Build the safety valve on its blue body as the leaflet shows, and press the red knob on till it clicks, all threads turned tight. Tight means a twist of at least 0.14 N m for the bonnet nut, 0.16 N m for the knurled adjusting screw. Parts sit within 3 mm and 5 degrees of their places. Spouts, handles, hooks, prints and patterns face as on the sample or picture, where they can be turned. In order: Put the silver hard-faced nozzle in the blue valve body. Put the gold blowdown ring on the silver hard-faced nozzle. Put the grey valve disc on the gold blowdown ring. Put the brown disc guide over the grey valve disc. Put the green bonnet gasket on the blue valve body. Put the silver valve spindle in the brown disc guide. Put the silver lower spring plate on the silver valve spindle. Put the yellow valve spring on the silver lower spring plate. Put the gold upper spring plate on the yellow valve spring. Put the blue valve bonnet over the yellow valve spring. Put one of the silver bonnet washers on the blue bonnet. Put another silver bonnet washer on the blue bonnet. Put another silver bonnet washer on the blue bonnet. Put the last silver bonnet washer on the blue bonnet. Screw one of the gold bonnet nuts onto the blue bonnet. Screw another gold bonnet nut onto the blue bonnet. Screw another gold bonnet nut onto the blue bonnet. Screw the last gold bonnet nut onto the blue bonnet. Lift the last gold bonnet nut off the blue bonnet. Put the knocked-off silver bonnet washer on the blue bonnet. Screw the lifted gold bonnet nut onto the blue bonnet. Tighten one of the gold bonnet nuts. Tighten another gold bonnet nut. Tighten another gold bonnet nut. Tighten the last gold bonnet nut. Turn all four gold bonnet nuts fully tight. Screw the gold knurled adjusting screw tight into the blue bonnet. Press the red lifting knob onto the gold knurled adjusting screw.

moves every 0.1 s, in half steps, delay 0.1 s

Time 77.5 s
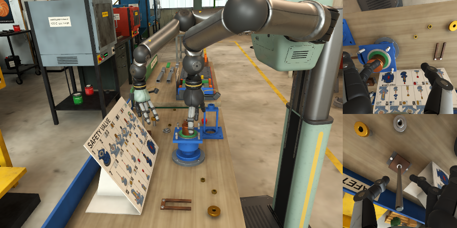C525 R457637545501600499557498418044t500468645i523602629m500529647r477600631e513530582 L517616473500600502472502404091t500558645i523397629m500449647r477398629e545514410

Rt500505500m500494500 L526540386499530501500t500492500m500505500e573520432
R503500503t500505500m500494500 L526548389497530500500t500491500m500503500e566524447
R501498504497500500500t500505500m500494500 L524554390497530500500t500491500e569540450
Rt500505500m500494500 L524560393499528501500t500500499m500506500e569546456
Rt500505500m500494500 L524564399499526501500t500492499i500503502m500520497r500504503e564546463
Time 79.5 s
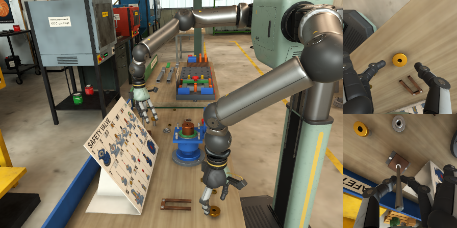C525 R457635545503600496557495418002t500486644i523594636m500507646r477591639e513529583 L528656412500600500429500429066t500543645i523397629m500460646r477397629e580536385

R506460500i500493504r500498501
R510458496i500493504
R524448482t500523488i500493504r500498501
R549438464500498500500i500493503r500496502
R567432449500496500500
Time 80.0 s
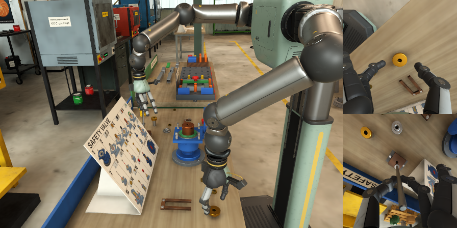C525 R459624543503600496557495418002t500487644i523583643m500507646r477587641e514522586 L528656412500600500429500429066t500543645i523397629m500460646r477397629e580536385

R579428438i500497501r500496502
R583430434500496500500r500496502
R583434434500494500500
R586436431
R586438431500496497500r500498501e512452461
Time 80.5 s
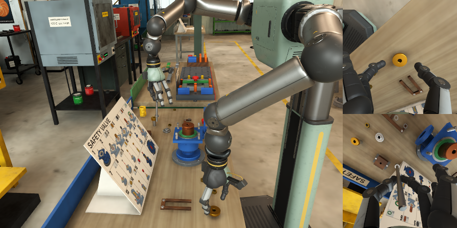C525 R479606526502600496561496421002t500487644i523578645m500507646r477581644e515510588 L528656412500600500429500429066t500543645i523397629m500460646r477397629e580536385

R586444431500494497500e516444451
R589448428e515456449
R586460431500496500500e511478451
R580476436e509490449
R562496452
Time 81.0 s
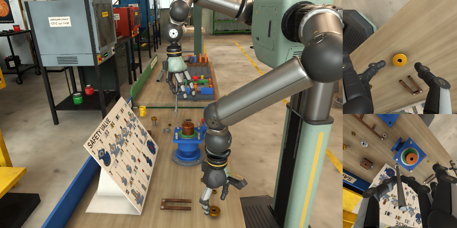C525 R502592506503600497564496423002t500487644i523578645m500507646r477580645e519499576 L528656412500600500429500429066t500543645i523397629m500460646r477397629e579536385

R537514472
R519518490
R506508500
hold
hold
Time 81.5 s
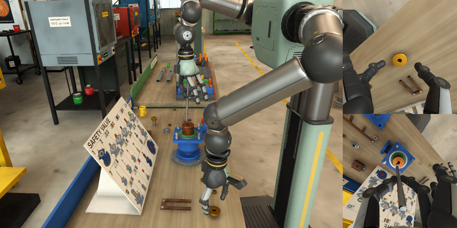C525 R511594498503600497564496423002t500487644i523578645m500507646r477580645e519500570 L528656412500600500429500429066t500543645i523397629m500460646r477397629e579536385

hold
R503500500499500499500
R501504501496500496500
R501506501496500493500
R503508503497498494500
